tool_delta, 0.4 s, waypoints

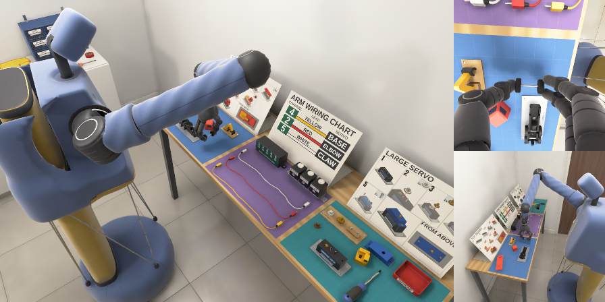R -98 1078 1264, -2 100 -2, -81 -2 -59, 49, tips 0 -36 176, 15 35 177, -15 35 178. Base. Camera 1154, 0 69 72, 100 0 0

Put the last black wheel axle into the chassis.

R408519504500500498485t500511497i500492498m500490498 B500500500
